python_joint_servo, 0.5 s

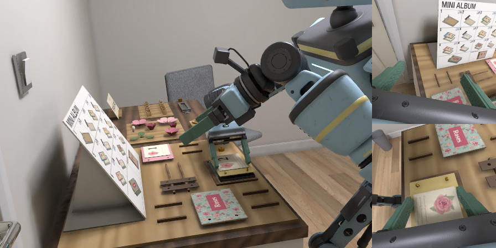R joints 78 31 -61 110 -98 67 -31, 435 6 46, -7 69 -72, 99 10 0, 85. L joints 70 57 -15 123 -119 79 22, 556 310 257, 77 -27 -58, -34 -94 -1, 110. Torso joints 395. Base. Camera 604 1015 482, -4 -96 -29, -100 6 -7
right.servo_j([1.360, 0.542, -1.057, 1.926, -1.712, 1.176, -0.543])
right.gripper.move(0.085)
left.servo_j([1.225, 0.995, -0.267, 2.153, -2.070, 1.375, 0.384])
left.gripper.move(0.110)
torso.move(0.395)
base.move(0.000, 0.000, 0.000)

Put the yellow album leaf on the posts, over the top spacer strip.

right.servo_j([1.350, 0.542, -1.062, 1.919, -1.719, 1.167, -0.554])
right.gripper.move(0.095)
